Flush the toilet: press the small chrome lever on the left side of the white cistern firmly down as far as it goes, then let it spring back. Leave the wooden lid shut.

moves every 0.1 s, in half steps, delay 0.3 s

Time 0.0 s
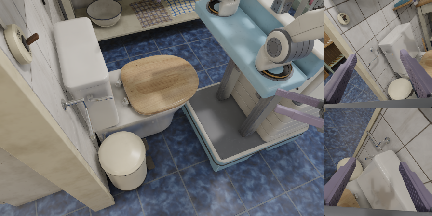C557 R490605436453550427413461529080e579532470 L573608329410507543542537583080e617545343

hold
L489508502501500496500
L474520507503502488497
L448540511505502477500
L423558516508504465487
L403574522509502457500
L392582526508502453488
L388586527507500450500
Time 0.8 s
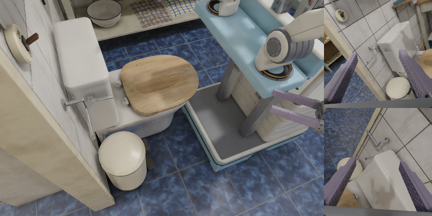C557 R490605436453550427413461529080e579532470 L570611330411511544545534583077e615544343

L385586529503498449487
L381586530501494449500
L379584531498492451487
L379582531496490452500
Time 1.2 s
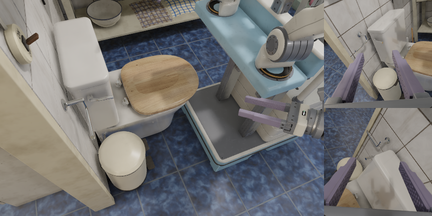C557 R490605436453550427413461529080e579532470 L555622333416528546552519583052e605543343

L378578533494488454488
L376576535491486455500
L376572537490486459486
L373568538490484463500
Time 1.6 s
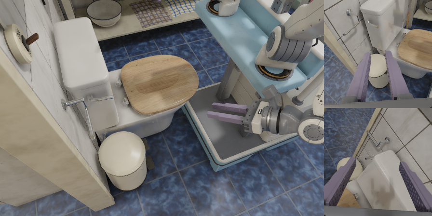C557 R490605436453550427413461529080e579532470 L537635337425549544553505585026e593541346

L373564540489482467500
L372560544486482468500
L371556548485482472500
L372552552487482475500
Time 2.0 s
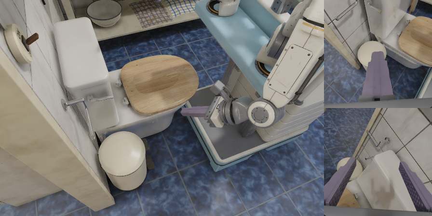C557 R490605436453550427413461529080e579532470 L518647343436567538548497588000e580542351

L371548556488482479500
L372542561487480483500
L373540567489482485500
L374536571490482488500
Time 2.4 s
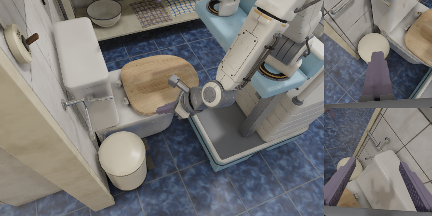C557 R490605436453550427413461529080e579532470 L499656349445579527539495592000e566545357

L375532577492482490500
L383528577493482492500
L393522577495484495500
L412518567497486497500
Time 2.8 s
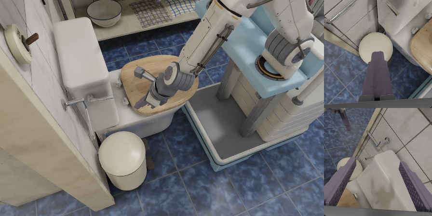C557 R490605436453550427413461529080e579532470 L480662359450585518530498595000e553550365

L429512556
L450508540500492500500
hold
hold
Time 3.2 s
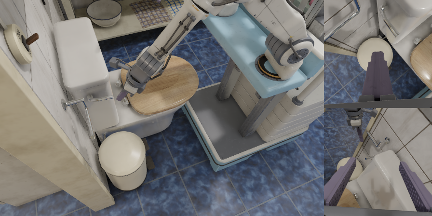C557 R490605436453550427413461529080e579532470 L463666370453587511522500598000e543557373

hold
hold
hold
L499502504
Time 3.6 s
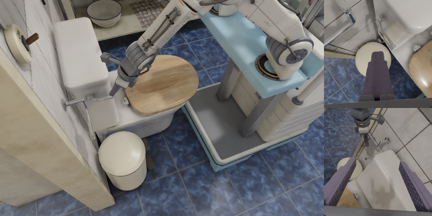C557 R490605436453550427413461529080e579532470 L457667375453588509519500598000e539560377

L493514515
L485530530
L476552546
L472568555
L475578550
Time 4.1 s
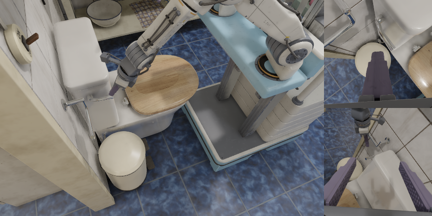C557 R490605436453550427413461529080e579532470 L457668375452587509519500598000e539561377

L479578539
L487572524
L491564512
L493558505
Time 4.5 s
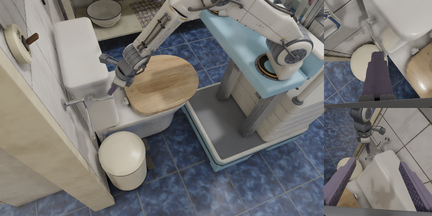C557 R490605436453550427413461529080e579532470 L453677383453588509519500598000e534568380

L492556498
L489560496
L485558495
L483548494
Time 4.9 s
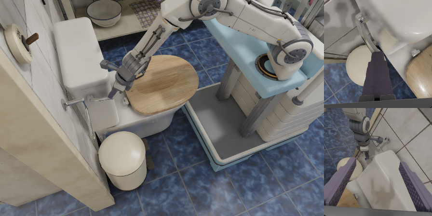C557 R490605436453550427413461529080e579532470 L452687385452587509519500598000e529575382

L485540495
L487530495
L491524496
hold
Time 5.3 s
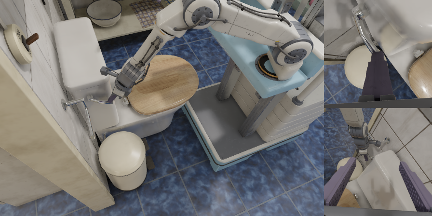C557 R490605436453550427413461529080e579532470 L450694385452587509519500598000e526582381

hold
hold
hold
L498510500
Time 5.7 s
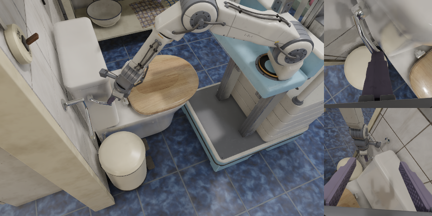C557 R490605436453550427413461529080e579532470 L449696384452587510519500598000e525584381

L506496501
L513472505
L521444507
L526422504
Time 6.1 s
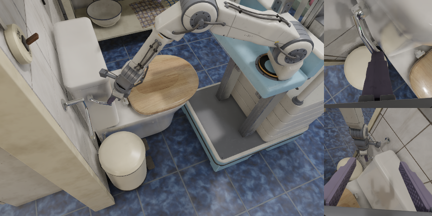C557 R490605436453550427413461529080e579532470 L449696384452587510519499598000e525584381

L531410498
L543404491
L561402484500500500533
L576402478
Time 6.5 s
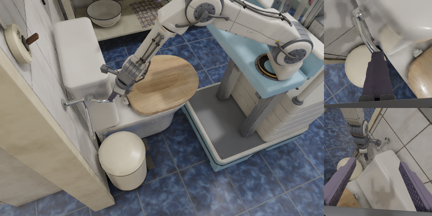C557 R490605436453550427413461529080e579532470 L451690385452587509519500598000e528577382

L589408476500500500540
L598416472500500498538
L602426471500500498525
L602436473
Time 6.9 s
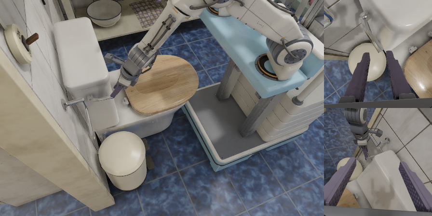C557 R490605436453550427413461529080e579532470 L459675383452587509519500598033e537563381

L596446473
L582458479
L565470483
L543482489
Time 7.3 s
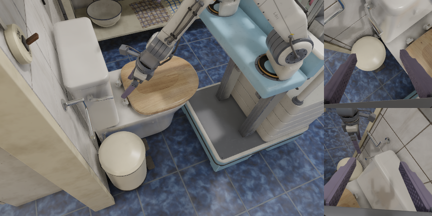C557 R490605436453550427413461529080e579532470 L473663379452587509519500598080e550550379

hold
hold
hold
hold
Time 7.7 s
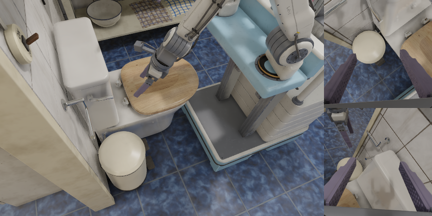C557 R490605436453550427413461529080e579532470 L484657377452587509519500598080e559543378

hold
hold
hold
hold
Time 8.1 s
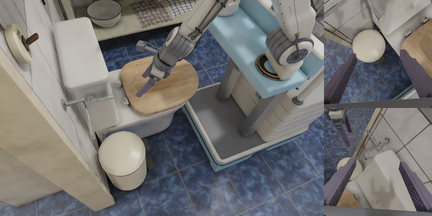C557 R490605436453550427413461529080e579532470 L486657376453588509519499598080e560543378

hold
hold
hold
hold
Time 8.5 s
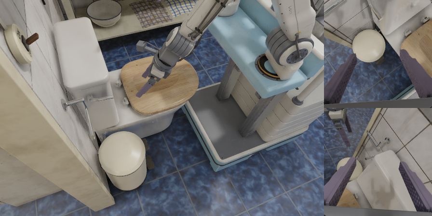C557 R490605436453550427413461529080e579532470 L486657376453588509519499598080e560543378

hold
hold
hold
hold
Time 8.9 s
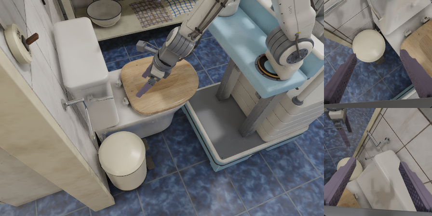C557 R490605436453550427413461529080e579532470 L486657376453588509519499598080e560543378

hold
hold
hold
hold
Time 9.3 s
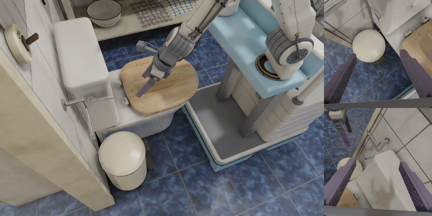C557 R490605436453550427413461529080e579532470 L486657376453588509519499598080e560543378

done
